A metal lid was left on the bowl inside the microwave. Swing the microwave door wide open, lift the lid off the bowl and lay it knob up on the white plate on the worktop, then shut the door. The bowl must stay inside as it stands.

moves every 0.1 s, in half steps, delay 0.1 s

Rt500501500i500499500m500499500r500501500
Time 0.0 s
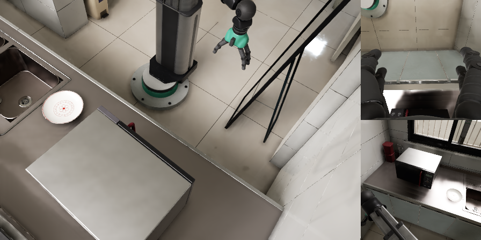C559 R569742480500600500581500441126t518426647i518574647m482574647r482426647e556680501

R488500491495500503500t500503501i500495502m500495502r500505502
R473500477488498505500t500511504i500484505m500484505r500516505
R452498462481498510500t500504500i500496500m500496500r500504500
R434494451476498515500t500503499i500499498m500499498r500501498
R426490447473498516500
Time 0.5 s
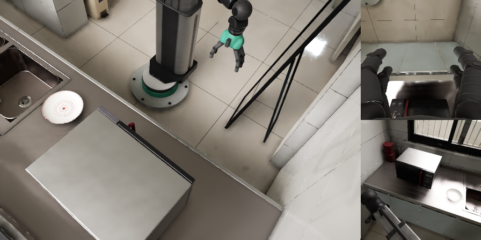C559 R559741471493599487582499443116t518433648i518565648m482565648r482435649e551680501

R427486444472498516500t500502499i500500498m500500498r500500498
R425480443471498518500t500508499i500497499m500497499r500503499
R425476443471498518500t500504500i500495500m500495500r500505500
R427472444471496518500t500509500i500490500m500490500r500510500
R428468442471496518500t500506501i500486502m500486502r500514502
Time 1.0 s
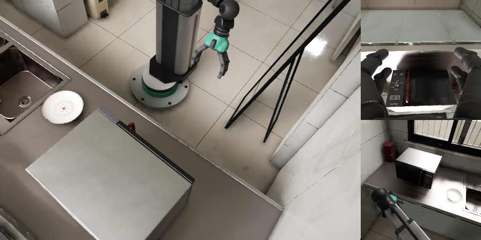C559 R540736457480591464583497445108t518439647i518563647m482563647r482437647e542680502

R427466445473498518500t500499500i500497500m500497500r500503500
R431466446473498516500t500504500i500496500m500496500r500504500
R430462448473498516500t500507499i500493499m500493499r500507499
R429458446473498518500t500509499i500491499m500491499r500509499
R429454446473498518500t500509500i500490500m500490500r500510500
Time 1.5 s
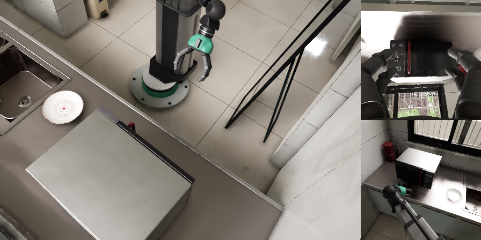C559 R517725439467573440586497448084t518449647i518549647m482549647r482451647e529680500

R430454448473500516500t500508500i500495500m500495500r500505500
R432452449473500516500t500507500i500495500m500495500r500505500
R434450447473498516500t500506500i500495500m500495500r500505500
R435448445473498516500t500506500i500495500m500495500r500505500
R432448451475500517500i500494500m500494500r500506500
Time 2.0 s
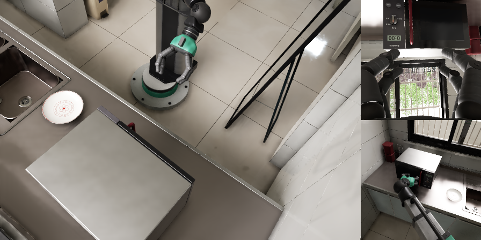C559 R500713426459553426587498450067t518459647i518542647m482542647r482458647e520680496

R434446451475500517500t500505500i500495500m500495500r500505500
R440444451475498517500t500505500i500495500m500495500r500505500
R448454461480500514500t500505500i500495500m500495500r500505500
R460464470485500511500t500505500i500495500m500495500r500505500
R476478482490500506500t500504499i500494499m500494499r500506499
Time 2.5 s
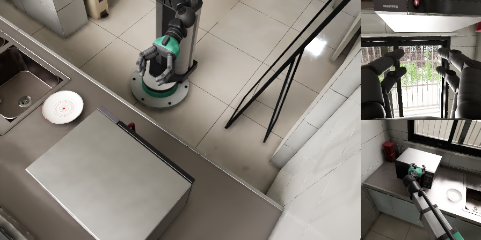C559 R483699412453530417587500451051t518467647i518534647m482534647r482466647e507680488

Rt500513497i500482496m500482496r500518496
Rt500501500i500499500m500499500r500501500
Ri500502501m500502501r500498501
R500498500
hold
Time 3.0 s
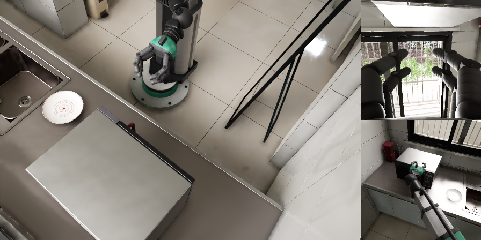C559 R481697412453528416587500451043t518470646i518529647m482529647r482471647e506680488

R500502500
R500508500500500500500i500501500m500501500r500499500e500508500
R500518500e500518500
R500528500e500528500
R500534500e500534500
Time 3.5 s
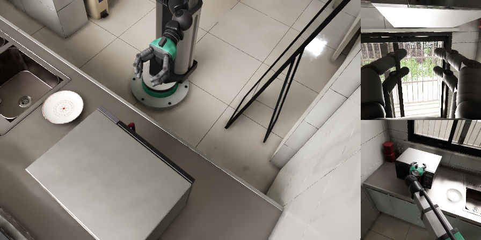C559 R482701412453528416587500451045t518470647i518530647m482530647r482470647e506684488

R500542500e500538498
R500550500e500542498
R500556498e499544498
R500554500e499544498
R500552500e500544500
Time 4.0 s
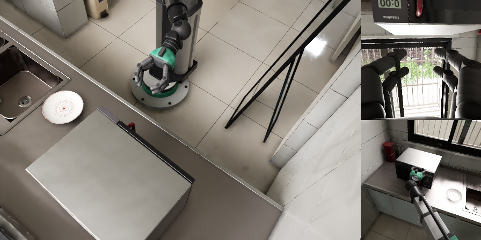C559 R482714411453529417587500451045t518470647i518530647m482530647r482470647e506696487

R500548500e500544500
R500550500e500544500
R500550500e500544500
R500548500e500544500
R500548500e500542500
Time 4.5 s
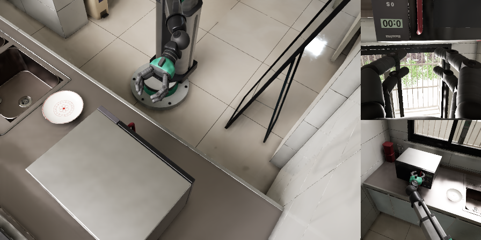C559 R482726411453529417587500451045t518470647i518530647m482530647r482470647e506708487

R500548500e500544500
R500548500e500544500
R500548500e500544500
R500548500e500544500
R500548500e500544500
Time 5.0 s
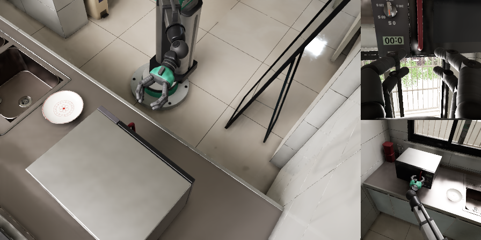C559 R482737411453529417587500451045t518470647i518530647m482530647r482470647e506718487

R500550500e500544500
R500550500e500544500
R500550500e500544500
R500548500e500544500
R500550500e500544500
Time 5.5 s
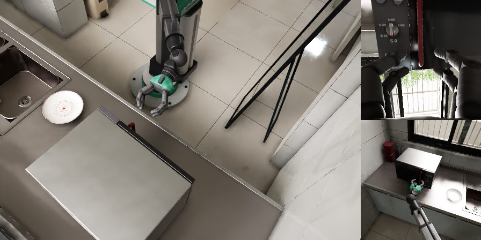C559 R482751411453529417587500451045t518470647i518530647m482530647r482470647e506733487

R500550500e500544500
R500548500e500544500
R500548500e500544500
R500544500e500544500
R500536500e500544502
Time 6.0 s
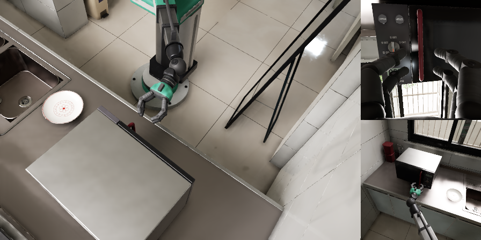C559 R482763411453529417587500451045t518470647i518530647m482530647r482470647e506743487

R500526500e500532502
R500516500e500518500
hold
hold
hold
hold
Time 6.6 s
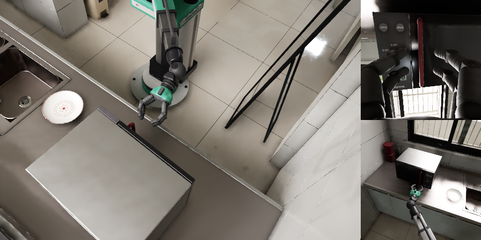C559 R482767411453528416587500451045t518470647i518530647m482530647r482470647e506751488

R491500486i500499500m500499500r500501500
R481500469t500505499i500492498m500492498r500508498
R476502455t500503500i500497500m500497500r500503500
R474500453t500507499i500490498m500490498r500510498
R473500450t500516495i500478493m500478493r500522493
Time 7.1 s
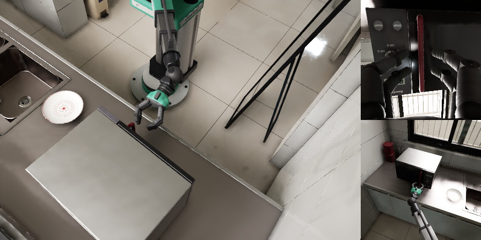C559 R477767404453528416587500451037t518473646i518526646m482526646r482474646e503750482

R471500450t500504501i500497501m500497501r500503501
R472500452t500504500i500495500m500495500r500505500
R475500457t500495503i500509504m500509504r500491504
R479500466
R488500474
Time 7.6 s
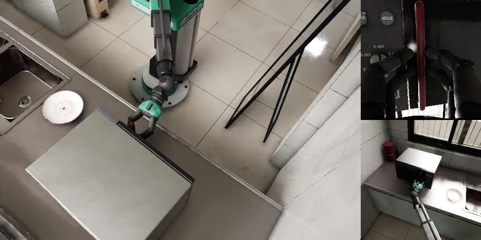C559 R470768391453528416587500451022t518480646i518518646m482518646r482482646e497750469

R495500486
hold
hold
Rt500505500i500495500m500495500r500505500
hold
Rt500505500i500495500m500495500r500505500
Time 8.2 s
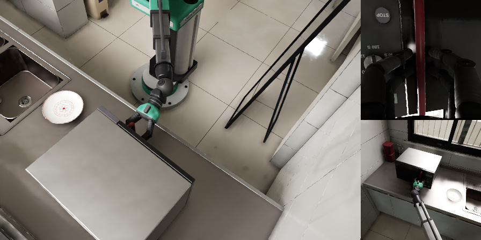C559 R469768389453528416587500451021t518482647i518519647m482519647r482482647e496750465

Rt500505500i500495500m500495500r500505500
Rt500505500i500495500m500495500r500505500
Rt500505500i500495500m500495500r500505500
Rt500505500i500495500m500495500r500505500
Rt500500499i500495500m500495500r500505500
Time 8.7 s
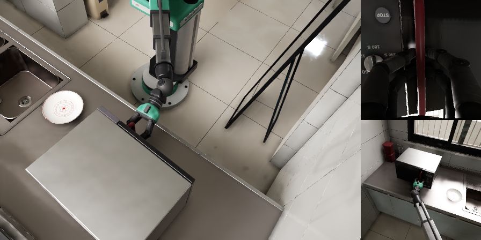C559 R469768389453528416587500451009t518488647i518513647m482512647r482488647e496750466

R500500500i500500499m500495500r500505500
Ri500500499m500495500r500505500
Rt500502499i500496498m500499499r500501499
Rt500513495i500480491m500484491r500516491
Rt500524488i500465480m500470480r500530480
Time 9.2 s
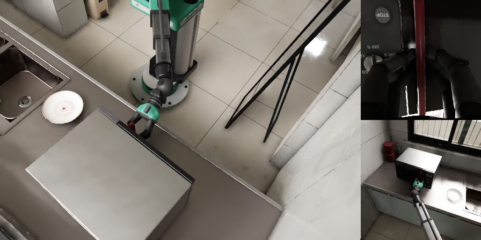C559 R469768389453528416587500451007t518488646i518511646m482506646r482494646e496750465

Rt500526486i500462476m500466477r500534477
Rt500527483i500460472m500465474r500535474
Rt500528483i500460472m500464473r500536473
hold
Rt500527484
hold
R506500510
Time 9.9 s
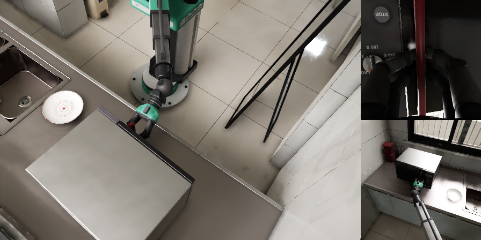C559 R468767388453527416587500451001t519491645i518508646m482505645r482495645e495750465

R514500518
R523500524
R530500528
R528500527500502500500m500463473
R525502526502506500500
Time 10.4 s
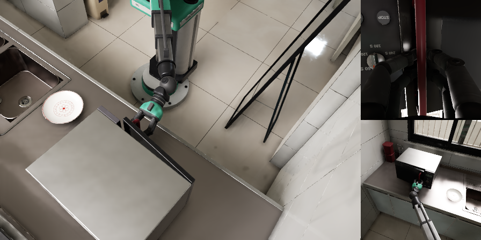C559 R473767393452527416587500450000t519494644i518505645m482505644r482496644e500751470

R536500529502510500500
R552504539502514499500i500463472
R567504545502518499500
R580504546502520499500
R584498545502522499500
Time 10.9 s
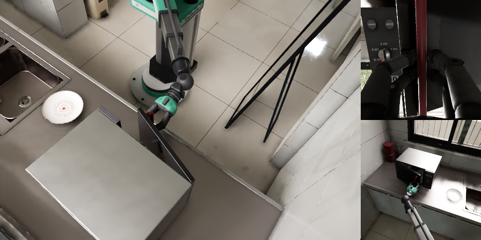C559 R486767402442526423580500440000t519495644i518504645m482505644r482496643e514751473

R589502540503522497500
R591504534503522497500
R592506528503522497500
R593504522503522497500
R594504518503522497500
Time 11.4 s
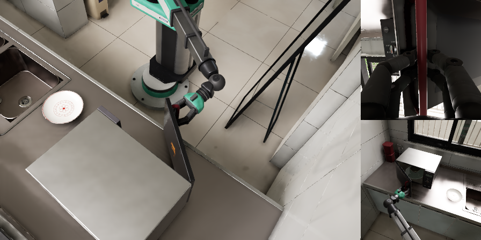C559 R511766410427525437565500424000t519497643i518502644m482506645r482498642e543750473

R591508514503522495500i500467474r500533477
R587508506503520495500
R576508502503516495500
R559508502503512495500
R536514503503506495500t500510494i500481489m500477488r500517490
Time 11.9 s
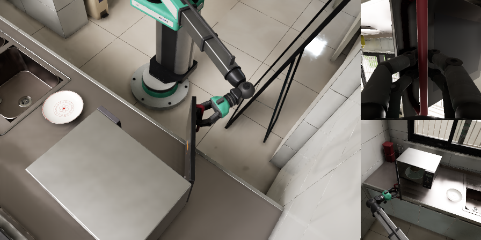C559 R533766411416525452549500413000t519498643i518502644m482508646r482500642e571750463

R518514504t500499500i500499500m500499500r500499500
Rt500498500i500501500m500501500r500498500
R498514508503498495500t500498500i500500498m500501499r500496500
Rt500497500i500499498m500501499r500495501
Rt500491501i500506498m500506499r500488502
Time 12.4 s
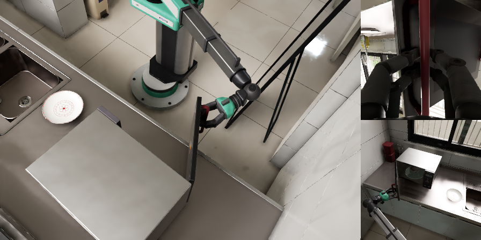C559 R536767411415526455547500412000t519495643i518511647m482512647r482499641e576750461

R498506501t500487502i500512498m500510499r500478504
Rt499488503i500513499r500475505
Rt499492502i500511499m500506500r500477504
Ri500504501r500493502
Rt500497500i500499500r500502500
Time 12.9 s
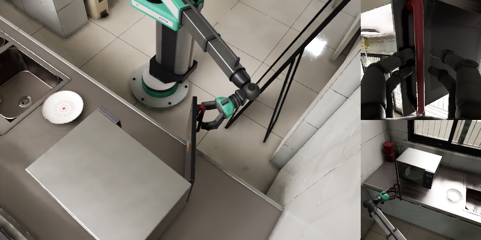C559 R536767411415527454548500412028t518480646i518524646m482521646r482473647e576750461

Rt500498500i500497501r500506500
hold
hold
R514500520500496500500
R528500539500488500500
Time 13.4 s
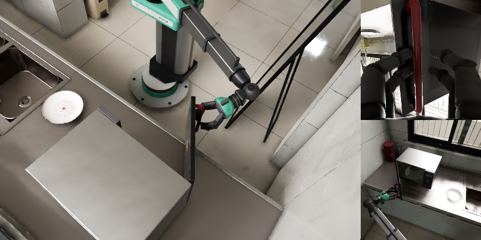C559 R536767412416528454548500412028t518478646i518522647m482521646r482477647e576750461

R515494557498478501500
R489492565497470503500
R458492566497466503500
R438486555495464505500
R419484536494464507500
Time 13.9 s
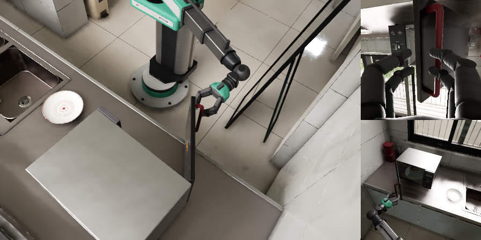C559 R532765428431524431571500429028t518478646i518522647m482521646r482478647e561750492

R409484519494466507500
R407482494492466506500
R412480473491466504500
R424482449491466504500
R439480430491466504500
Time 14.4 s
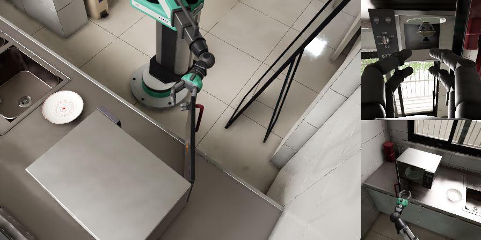C559 R511760426453516413588500453028t518478646i518522647m482521646r482478647e533750503

R459486414493468502500
R480490413495472503500
R507492430496480501500
R520496458
R530498485
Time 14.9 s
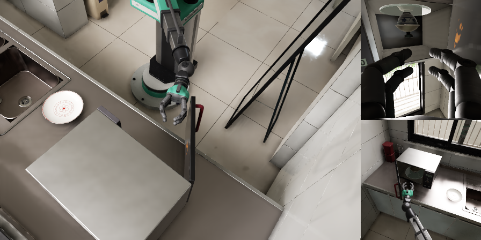C559 R505757405475511404597500475028t518478646i518522647m482521646r482478647e514750490

R537500501500502500500
R541500508500506500500
R548500507500508500500
R554500507500510500500
R563500503500510500500
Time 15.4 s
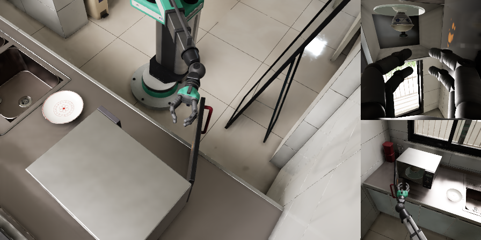C559 R518757406470511405595500470027t518478646i518521647m482521646r482478647e528750488

R566500499500510500500
R564500497500512500500
R565500495500512500500
R564500491500512500500
R562500488500512500500
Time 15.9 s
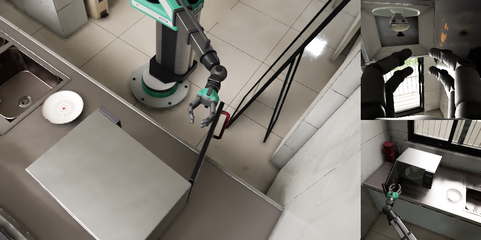C559 R534757405461511409592500461027t518478646i518521647m482521646r482478647e545750485

R563500484500510500500
R555500484500510500500
R552500482500508500500
R543500482500506500500
R534500486500506500500
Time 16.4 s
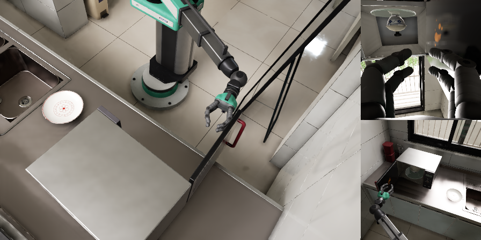C559 R549757401453511413588500452027t518478646i518521647m482521646r482478647e564750477

R523500489500506500500
R518500492500504500500
R512500495
hold
hold
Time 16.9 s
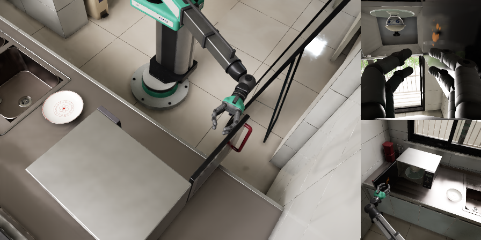C559 R554757398450511414586500449027t518478646i518521647m482521646r482478647e572750473

hold
R476500488
R451500474t500499500i500502500m500502500r500499500
R427502462
R412500454t500496500i500504500m500504500r500497500
R404500452r500497500
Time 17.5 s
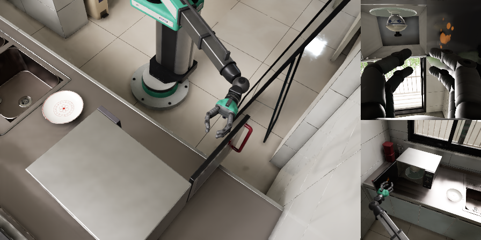C559 R545757393450511414586500449029t518477646i518523647m482523647r482477647e564750468

R405500451t500496500i500504500m500504500r500496500
R405500451t500497500i500504500m500504500r500496500
R403500448t500496500i500505500m500505500r500496500
R405500449t500496501i500505500m500505500r500495500
R406500447t500496501i500504500m500504500
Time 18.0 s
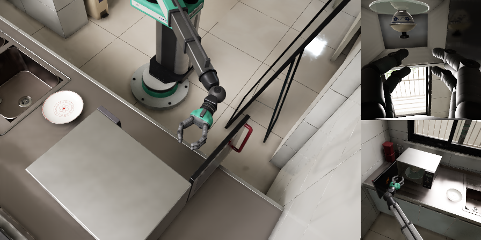C559 R518757380450511414586500449040t518472646i518528647m482528647r482472647e541750456

R406500445t500495500i500505500m500505500r500495500
R411500442500498500500
R414500440t500495500i500505500m500505500r500494500
R412500438t500497500r500496500
R417500433t500497500i500504500m500504500r500496500
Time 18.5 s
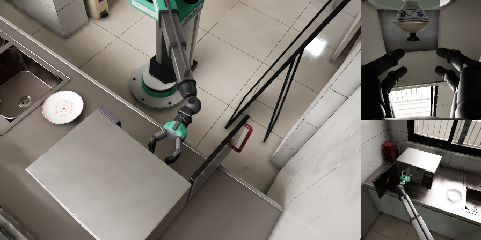C559 R490757362450511414587500450055t518464647i518535647m482535647r482465647e514750438

R431500428500498500500
R446500432
R462500446
R480500471
hold
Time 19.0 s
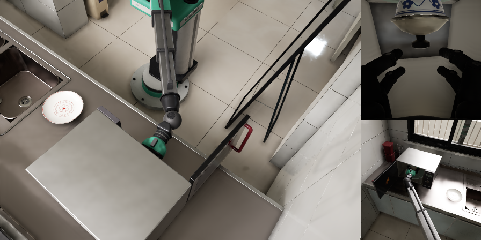C559 R475757346451511413587500451060t518462647i518538647m482538647r482462647e503750424

hold
hold
hold
hold
R492500484i500499500m500499500
R483500467t500501500r500501500
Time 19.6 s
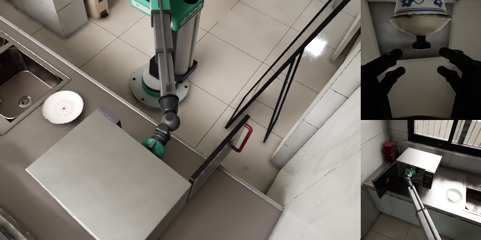C559 R474757345451511413587500451060t518462647i518538647m482538647r482462647e502750423

R477502458t500505499i500493499m500493499r500507499
R479500458t500502500i500498500m500498500r500502500
R479500458t500504499i500494499m500494499r500507499
R478500462t500499500i500502500m500501500r500498500
R483500469
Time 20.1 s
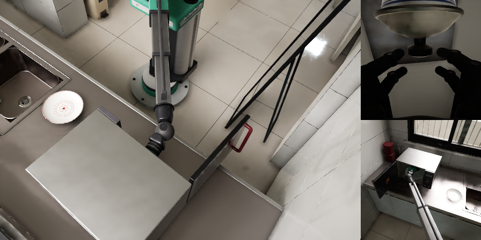C559 R468757333451511413587500451051t518466646i518533646m482533646r482468646e496750411

R489500479m500503501
R495500488
hold
Rt500504500i500496500m500496500r500504500
Rt500511500i500488500m500488500r500512500
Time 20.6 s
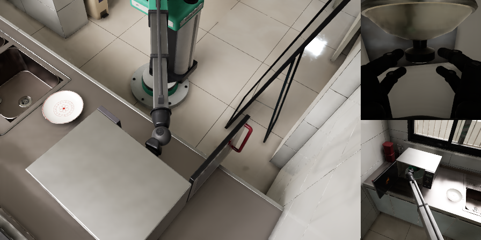C559 R466757330451511413587500451055t518465646i518536646m482536647r482464646e495750408

Rt500503500i500495500m500494499r500505500
Rt500499500m500498500
Rt500501500m500499500r500501500
Rt500508499i500491498m500491498r500509498
Rt500513497i500483496m500483495r500517495
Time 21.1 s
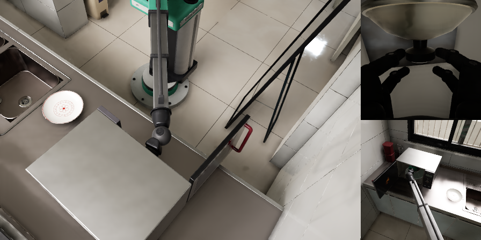C559 R466757330451511413587500451047t518468647i518531646m482529647r482471646e495750408

Rt500515496i500478494m500480494r500520494
hold
Rt500516496i500477494m500491498r500509498
Rr500503500
Rm500499500
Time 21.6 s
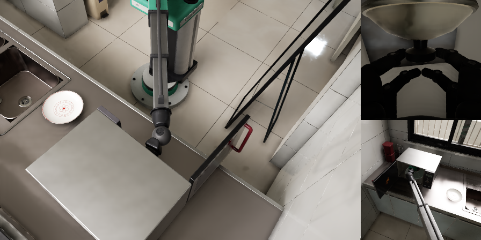C559 R466757330451511413587500451043t518471646i518529646m482507641r482492641e495750408

hold
hold
R500488500495500503500
R500484500493500504500
R500482500493500504500
R500484500493500502500
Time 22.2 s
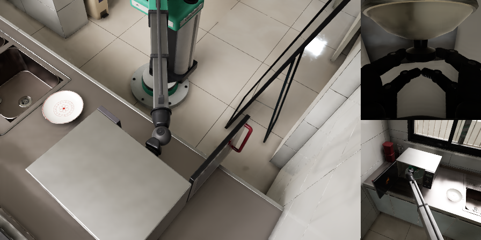C559 R466755330451508413587500451043t518471646i518530646m482507641r482492641e495750408

R500492500
R500494500498500501500
hold
hold
R507498514
